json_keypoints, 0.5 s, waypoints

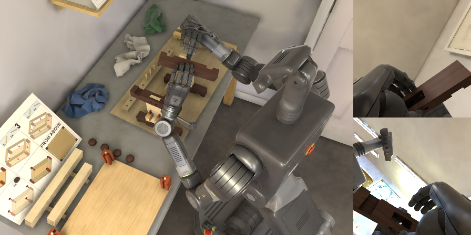R 423 -42 392, -49 84 -25, -38 6 92, 46, tips 15 16 124, 21 78 126, 4 78 126, -12 77 121, -28 80 110. L 391 10 376, 48 -84 25, 41 -4 -91, 31, tips 15 -23 125, 21 -68 126, 5 -68 126, -13 -68 121, -28 -63 110. Base. Camera -130 575 1223, 40 -38 -83, -72 -69 -3
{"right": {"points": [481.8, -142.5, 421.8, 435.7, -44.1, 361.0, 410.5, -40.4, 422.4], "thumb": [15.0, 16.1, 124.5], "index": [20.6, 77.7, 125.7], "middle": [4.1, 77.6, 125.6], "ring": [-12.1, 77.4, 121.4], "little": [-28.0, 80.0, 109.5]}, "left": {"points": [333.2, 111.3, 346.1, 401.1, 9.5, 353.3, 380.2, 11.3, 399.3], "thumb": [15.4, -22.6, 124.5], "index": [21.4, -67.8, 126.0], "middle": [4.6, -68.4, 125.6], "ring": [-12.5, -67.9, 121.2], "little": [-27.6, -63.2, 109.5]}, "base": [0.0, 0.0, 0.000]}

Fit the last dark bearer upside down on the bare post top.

{"right": {"points": [459.8, -117.9, 408.2, 413.4, -18.8, 348.7, 387.6, -16.5, 410.3], "thumb": [15.1, 15.7, 124.5], "index": [20.6, 77.9, 125.7], "middle": [4.1, 77.7, 125.6], "little": [-28.0, 79.5, 109.5]}, "left": {"points": [333.0, 112.9, 347.0, 398.0, 11.3, 360.7, 383.1, 12.6, 393.4], "thumb": [16.2, -47.3, 117.5], "index": [20.9, -52.9, 121.9], "middle": [4.8, -63.6, 124.3], "ring": [-12.0, -63.7, 120.3], "little": [-27.6, -64.1, 109.5]}, "base": [0.1, 0.0, 0.000]}
